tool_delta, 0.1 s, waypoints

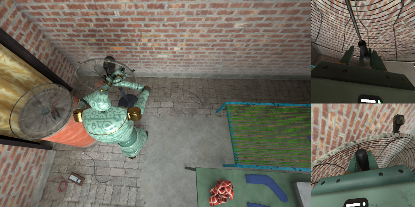R -396 1155 922, 8 24 97, 61 76 -24, 26. L -462 1194 882, 58 -12 81, -28 -96 6, 53. Base. Camera 2359, -4 91 40, 100 4 0

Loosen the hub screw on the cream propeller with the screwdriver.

R498501501501499500493 L500502535499500500499 B499500500
